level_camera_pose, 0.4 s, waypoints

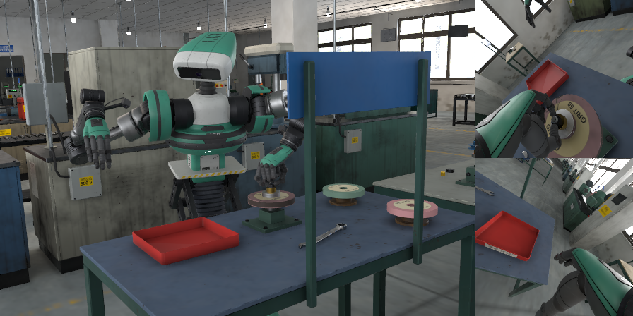R -412 244 1431, 1 100 0, 32 0 -95, 96, tips 15 -12 123, 21 106 124, 4 106 125, -13 107 122, -28 104 102. L 95 352 1464, 0 100 0, 92 -1 39, 6, tips 14 -31 107, 21 -59 109, 6 -44 63, -10 -41 57, -22 -41 51. Base. Camera 475, -1 17 99, 100 4 0
R397561608501600500532500405096t500500500i500500500m500500500r500500500l500500500 L524588616500600500592499539006t500500500i500500500m500500500r500500500l500500500 B500500500

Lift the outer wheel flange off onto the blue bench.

L523588618499600500559500580000t505486491i500515490r499499499l500499499
